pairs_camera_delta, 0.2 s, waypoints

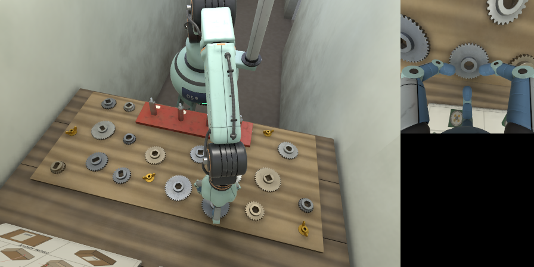R 45 203 692, -4 60 80, 83 46 -31, 46, tips 0 -31 133, 27 15 133, -27 16 133. Base. Camera 730, 3 -59 -81

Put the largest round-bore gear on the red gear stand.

position x=+2 y=+8 z=+19 grip=-5 thumb thumb_x=+0 thumb_y=+4 thumb_z=+0 index index_x=-4 index_y=-2 index_z=+0 middle middle_x=+4 middle_y=-3 middle_z=+0 | base forward=+0 left=+0 turn_left=+0.0
